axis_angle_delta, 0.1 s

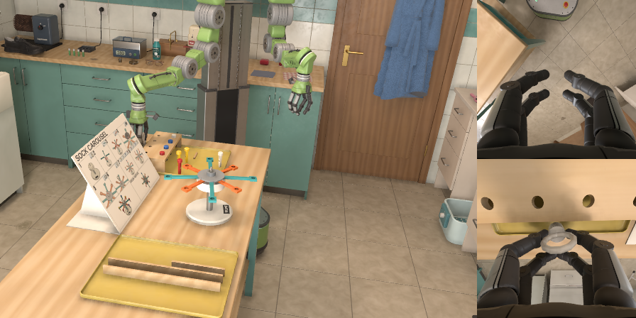R 317 -630 931, 0 0 -100, 81 -59 0, 22, tips 18 -18 146, 18 20 146, -18 7 142, -18 -6 142. L 491 86 1052, -1 0 -100, -10 100 0, 22, tips 18 19 147, 18 -19 147, -18 -19 146, -18 19 146. Base. Camera 2251 -1226 1809, -79 45 -43, 47 88 7

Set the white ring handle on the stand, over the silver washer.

right position: 0.1 0.0 2.4; rotation: 0.82 0.56 0.14 0.2; gripper: 0.7; thumb: 0.0 0.9 -0.3; index: 0.0 -1.6 -0.6; middle: 0.0 -0.3 -0.2; ring: 0.0 0.3 -0.1
left position: 0.0 0.0 0.0; rotation: -0.75 -0.66 0.03 0.1; gripper: 2.2; index: 0.0 0.0 0.0; middle: 0.0 0.0 0.0; ring: 0.0 0.0 0.0
base: 0.0 0.0 0.0
